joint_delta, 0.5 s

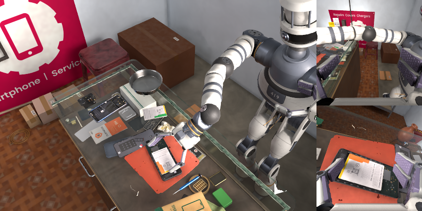R joints 117 -11 80 31 61 66 41, 691 -20 39, 77 -19 -61, 2 -95 32, 104. L joints 157 87 68 126 -13 -53 131, 271 136 196, 7 -98 -19, -100 -8 4, 120. Torso joints 417. Camera 989 460 923, -36 -57 -74, -80 59 -6

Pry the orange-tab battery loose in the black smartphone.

R505531495550495511516499 L501498501499500501501500
